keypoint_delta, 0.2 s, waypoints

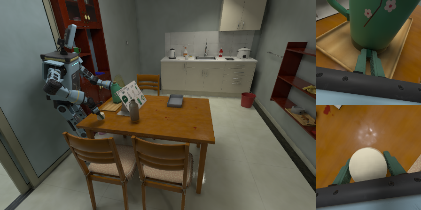R -583 754 1330, 35 91 22, 54 0 -84, 68. L -556 790 1862, 18 47 -87, -98 0 -21, 11. Base. Camera 1564, -1 44 90, 100 3 0

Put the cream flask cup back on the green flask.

R502455512505499489490501523 L500500500511500502490500498
